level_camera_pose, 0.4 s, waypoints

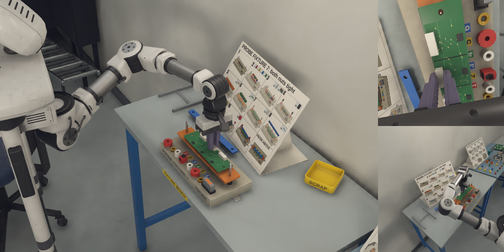R 78 1005 1210, 0 100 0, -85 0 -52, 11. Base. Camera 1097, 0 61 79, 100 0 0
R520751552500600500415500448011 B500500500

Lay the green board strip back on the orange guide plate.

R520754553500600500415500448000
